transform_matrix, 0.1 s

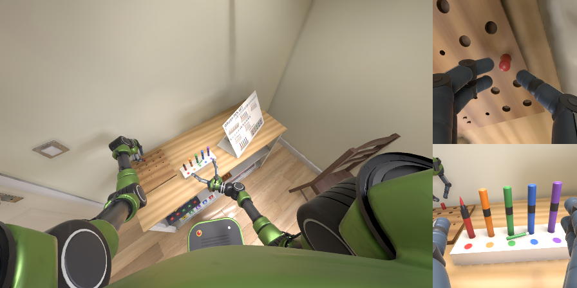R 457 10 132, 89 46 0, 46 -89 0, 126, tips 0 -75 145, 12 74 147, -12 74 147. L 632 423 73, -8 0 -100, 100 -5 -8, 26, tips 0 22 145, 12 -21 146, -12 -21 146. Base. Camera 102 -10 939, 54 -8 -84, -15 -99 0
right matrix: 0.000 0.464 0.886 0.457 0.000 -0.886 0.464 0.010 1.000 0.000 0.000 0.132; gripper: 0.126; thumb: 0.000 -0.075 0.145; index: 0.012 0.074 0.147; middle: -0.012 0.074 0.147
left matrix: 0.047 0.996 -0.078 0.632 0.999 -0.047 0.002 0.423 -0.002 -0.078 -0.997 0.073; gripper: 0.026; thumb: 0.000 0.022 0.145; index: 0.012 -0.021 0.146; middle: -0.012 -0.021 0.146
base: 0.000 0.000 0.000

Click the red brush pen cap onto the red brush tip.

right matrix: 0.000 0.464 0.886 0.457 -0.002 -0.886 0.464 0.010 1.000 -0.001 0.001 0.132
left matrix: 0.047 0.996 -0.078 0.632 0.999 -0.047 0.001 0.423 -0.002 -0.078 -0.997 0.065
